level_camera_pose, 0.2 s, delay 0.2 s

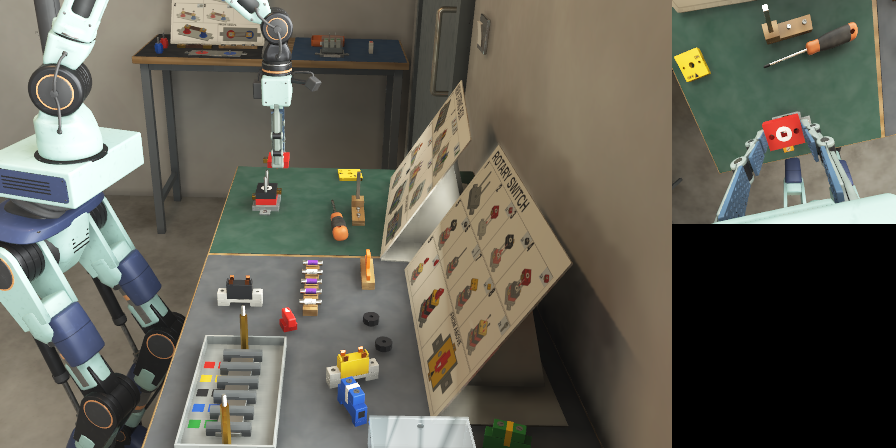R -116 554 1452, 0 100 1, 1 1 -100, 57. Base. Camera 681, 1 45 89, 100 -2 0
R471639613500600501501501400057 B500500500

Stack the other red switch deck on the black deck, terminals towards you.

R471641612499600500500500400047
